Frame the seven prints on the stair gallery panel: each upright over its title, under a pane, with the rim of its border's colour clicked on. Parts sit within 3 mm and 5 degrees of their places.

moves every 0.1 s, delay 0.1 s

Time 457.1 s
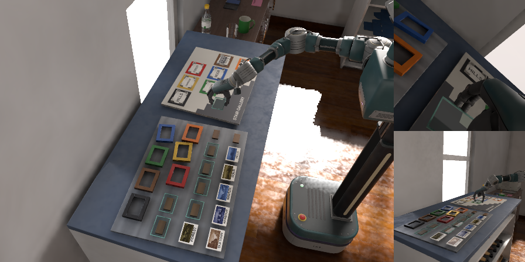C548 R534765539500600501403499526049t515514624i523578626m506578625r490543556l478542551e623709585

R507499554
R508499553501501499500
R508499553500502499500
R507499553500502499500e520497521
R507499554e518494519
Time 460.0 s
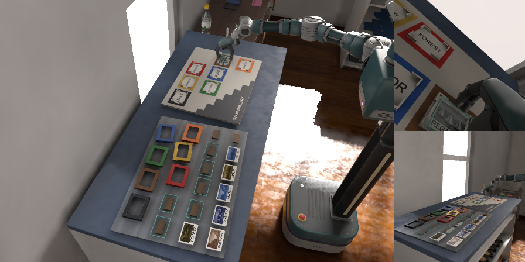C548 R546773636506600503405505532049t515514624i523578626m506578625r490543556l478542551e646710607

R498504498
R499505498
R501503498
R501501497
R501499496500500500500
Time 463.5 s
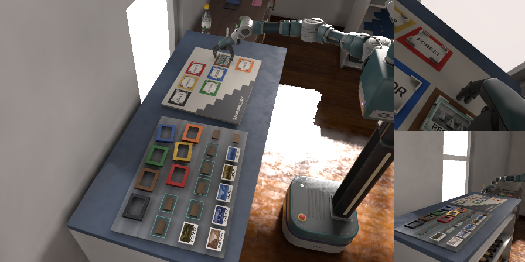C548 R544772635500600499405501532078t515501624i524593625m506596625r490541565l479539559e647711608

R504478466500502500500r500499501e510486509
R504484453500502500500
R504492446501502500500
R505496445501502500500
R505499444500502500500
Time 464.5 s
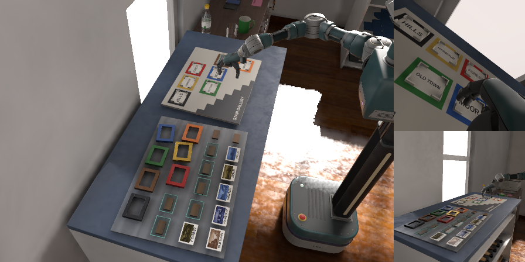C548 R548765581500600500408500539076t515501624i524592625m506593625r490540566l479539560e646707608

R505500444500502500500e479504484
R504500444500502500500
R504499444500502500500
R505500444500502500500
R505500444500502500500e475504474
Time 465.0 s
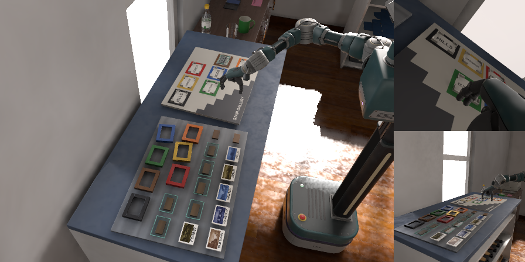C548 R550765551500600500410500543076t515501624i524592625m506593625r490540566l479539560e634710598

R505499445500502500500e474501471
R505499445501502500500
R505499444500502500500
R505500444500502499500
R505500445500502499500
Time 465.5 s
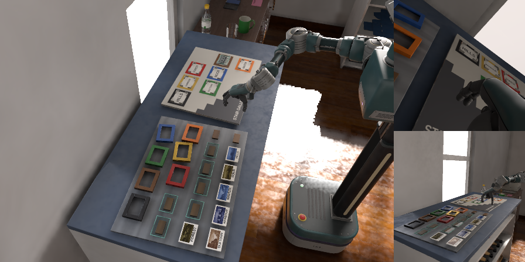C548 R552765522500600500411500546076t515501624i524592625m506593625r490540566l479539560e621713580

R505500444500502500500e480502457
R504499444500502501500e482501455
R504499445501502501500e485503453
R505500445500502500500e488503452
R505500445500502500500e491501451
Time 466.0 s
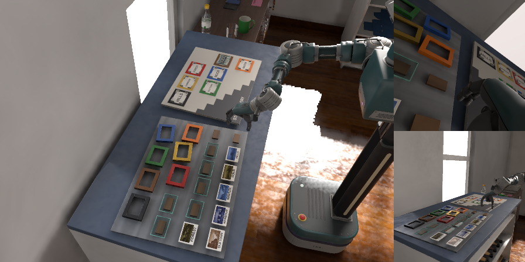C548 R554765492500600500413500550076t515501624i524592625m506593625r490540566l479539560e612714555

R505501447500502500500e494501450
R505504454500502500500e498503456
R504506464e500503464
R502508478500501500500
R502508490
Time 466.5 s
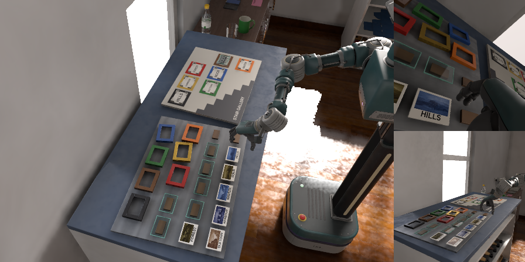C548 R555767470500600500415500552076t515501624i524592625m506593625r490540566l479539560e610715534

R501505497
hold
hold
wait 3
R500500501
hold
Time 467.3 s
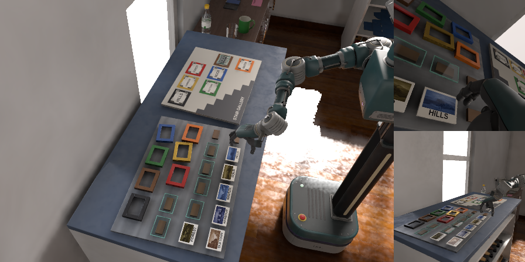C548 R555769469500600500415500553076t515501624i524592625m506593625r490540566l479539560e610716533

R501500501
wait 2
R501499500
B504505504
B511513511
B519524519
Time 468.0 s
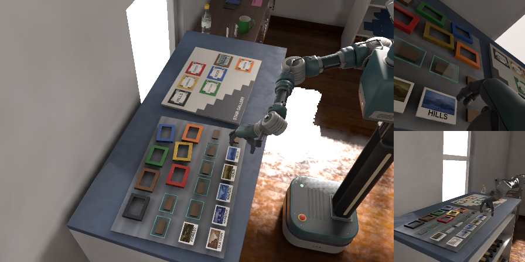C548 R555768468500600500415500552076t515501624i524592625m506593625r490540566l479539560e608716530

B526533526
B532540532
B536546537
B538550540
B539551541
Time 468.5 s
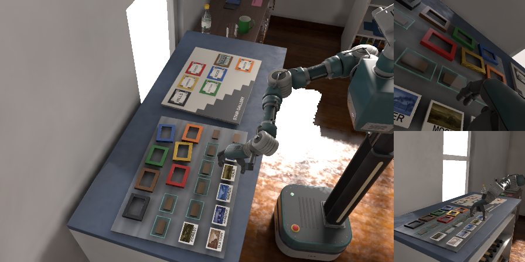C548 R539769434500600500409500542076t515501624i524592625m506593625r490540566l479539560e583716500

B539551541
B537549539
B534545536
B530538531
B525531525
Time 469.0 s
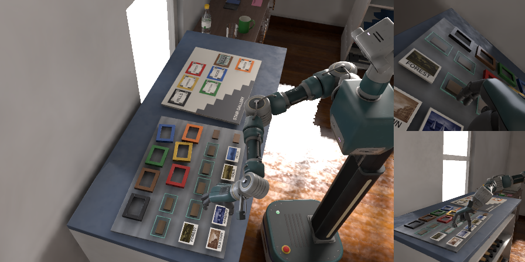C548 R525769388500600500404500528076t515501624i524592625m506593625r490540566l479539560e560716461

B519522518
B511513511
hold
hold
hold
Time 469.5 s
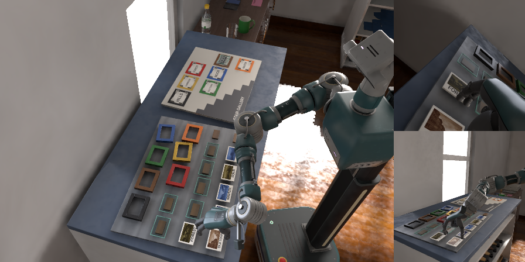C548 R522769373500600500403500524076t515501624i524592625m506593625r490540566l479539560e555716451

hold
hold
hold
hold
hold
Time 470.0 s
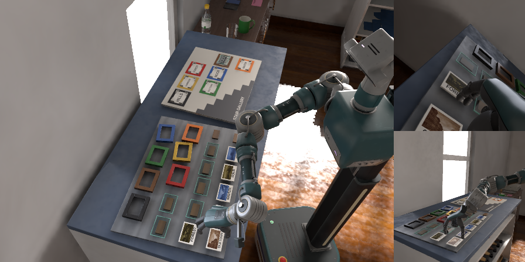C548 R522769374500600500403500524076t515501624i524592625m506593625r490540566l479539560e555716451

hold
R503505498t500501500i500498500m500499500
R505512496t500505500i500494500m500495500
R505515496m500495500
R504515498t500505500i500496500m500495500
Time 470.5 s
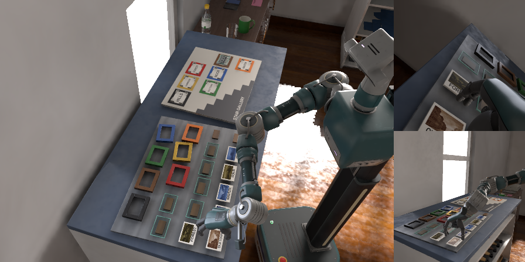C548 R523772373500600500403500524070t515504624i524588625m506590625r490540566l479539560e556718450

R502512500m500499500
R501507500t500507500i500496500m500497500r500500499l500501499
R501503500t500501500i500499500m500499500r500500501l500501500
Rm500499500r500500501
Rt500498500
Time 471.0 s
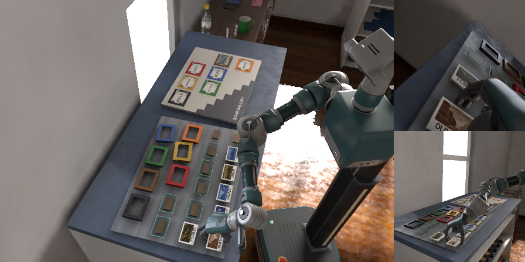C548 R524777372500600500403500524061t515510624i524584625m506586625r490540566l479539559e557720449

hold
Rt500503500i500497500m500497500
R501499501500500501500t500505500i500494500m500495500
Rm500495500
Rt500504500i500495500m500495500
Rt500504500i500495500m500495500
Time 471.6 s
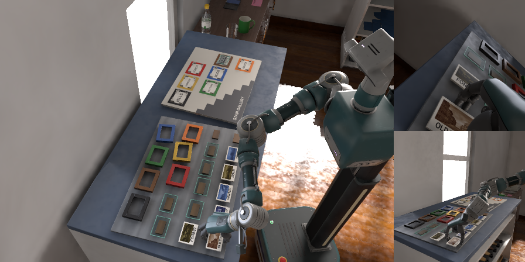C548 R524777372500600500403500524053t515512624i524580625m506580625r490540567l479539560e557720449

Rt500499500i500501500m500495500
Rt500502500i500499500m500499500r500500499
Rt501509499i500497499m500498499r500500498l500500499
Rt501515498i499493499m500496498r500500497l501500497
Rt501515498m500494498r500500497
Rt501515498i499492499m500493499r500500497l501500497
